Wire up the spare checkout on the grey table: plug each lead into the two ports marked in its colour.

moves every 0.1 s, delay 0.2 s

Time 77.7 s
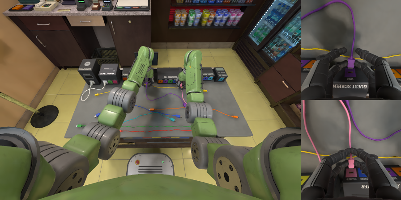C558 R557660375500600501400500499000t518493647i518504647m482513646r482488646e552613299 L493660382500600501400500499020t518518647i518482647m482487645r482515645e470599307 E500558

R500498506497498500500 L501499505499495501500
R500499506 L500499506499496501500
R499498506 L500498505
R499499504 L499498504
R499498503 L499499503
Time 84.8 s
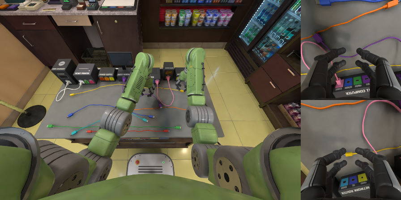C558 R556652367499600499405500531021t518481646i518519646m482519647r482481646e552612294 L492652356500600498404500527025t518521647i518480646m482480646r482520646e466604286 E500558

hold
R499499499500503500500 L500499498500503500500
R499500499500507500500 L501499497500507500500
R499500500500512500500e500498501 L502499496500513500500e500500500
R498500500500516500500 L503499495500517500500e501498498
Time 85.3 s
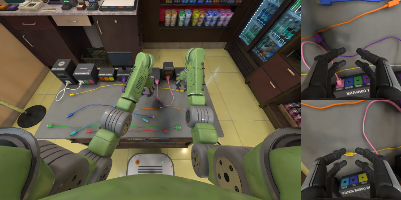C558 R556652367499600499405500532021t518481646i518519646m482519647r482481646e552612294 L493652356500600498404500529025t518521647i518480646m482480646r482520646e466604286 E500558

R497500500500519500500 L503499495500519500500e501496498
R497500500500519500500 L503499495500520500500e501495498
R497500500500519500500 L503499495500520500500
R498500501500519500500 L503498496500519500500
R498501501500519500500 L503499496500519500500
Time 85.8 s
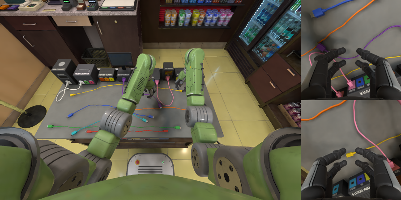C558 R555653367499600498418500558021t518481646i518519646m482519647r482481646e552613295 L494652354499600498417500555025t518521647i518480646m482480646r482520646e467603285 E500558

R498500501500519500500 L503499496501520500500
R498500501500520500500 L503499495500520500500
R498500501500519500500 L504499495500519500500
R498500502501519500500 L505499496500519500500
R499501502500519500500 L504500496500520500500
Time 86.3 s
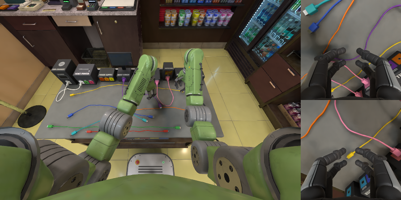C558 R554654368498600498443500582021t518481646i518519646m482519647r482481646e551615296 L496652353498600499441500581025t518521647i518480646m482480646r482520646e467602283 E500558

R499500502500519500500 L504499497500520500500
R499500501500519500500 L504499497500519500500
R499500501501519500500 L505500497500519500500
R500500502500519500500 L505500496500519500500
R500500502500519500500 L505500496500520500500
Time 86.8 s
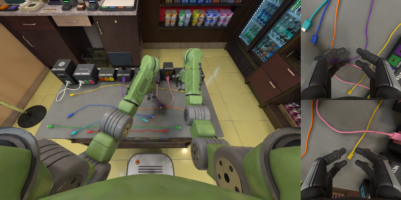C558 R554655370498600499474500597021t518481646i518519646m482519647r482481646e551617297 L498652351498600499473500596025t518521647i518480646m482480646r482520646e468600282 E500558

R500500502500519500500 L505500496500519500500e502502500
R500501501501519500500 L506501497500519500500
R500501501500518500500 L506500497500519500500
R500499501500513500500 L506499497500520499500
R500499500500508500500 L506501496500520499500
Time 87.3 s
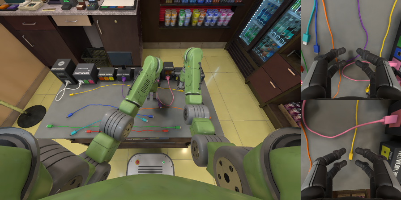C558 R554654372498600500509500600021t518481646i518519646m482519647r482481646e551618299 L501651350498600500508500600025t518521647i518480646m482480646r482520646e469599281 E500558

R499499499501504500500e500499501 L506501496501519500500e503505500
R499499499501502500500 L507501496501519500500
R499499499500501500500 L507501496500519500500
R500499499 L507502496500520500500
L507501496500520500500
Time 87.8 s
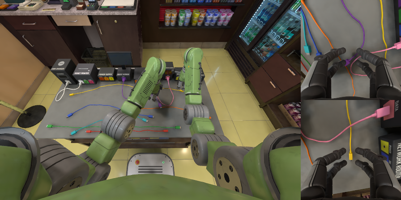C558 R554655372498600501523500597021t518481646i518519646m482519647r482481646e551618299 L505652349498600501542500591025t518521647i518480646m482480646r482520646e470600280 E500558

L507502496500519500500
L507501496501519500500
Re500499501 L507502496501520500500e503505500
L508501495500520500500e503505500
L508501495500519500500
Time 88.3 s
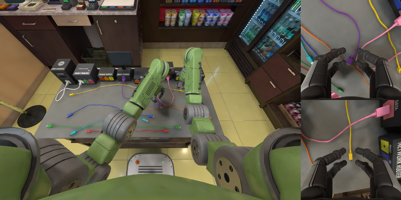C558 R554655372498600501524500597021t518481646i518519646m482519647r482481646e552618299 L509653347498600502571500571025t518521647i518480646m482480646r482520646e471599279 E500558

L508501495500519499500
L507502495500518499500
L505501496500514500500
L503500497500509500500
L502500498500505500500
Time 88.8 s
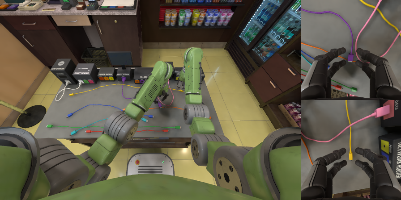C558 R554654372498600500524500597021t518481646i518519646m482519647r482481646e551617299 L513654345499600502591500542025t518521647i518480646m482480646r482520646e473600279 E500558

hold
hold
hold
hold
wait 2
R499507498 L498504498505501497500t500498499i500502499m500502499r500497499
